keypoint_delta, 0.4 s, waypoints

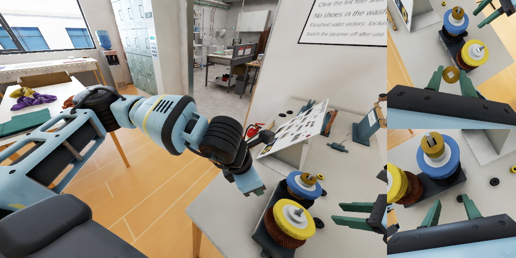R 420 407 149, -25 88 41, 84 -1 54, 50. L 170 336 199, 56 82 6, 11 0 -99, 37. Base. Camera 1327, 0 60 80, 100 0 0

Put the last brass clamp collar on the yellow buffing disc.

R531575522480487502471487515 L551479444496500500508499476 B500500500
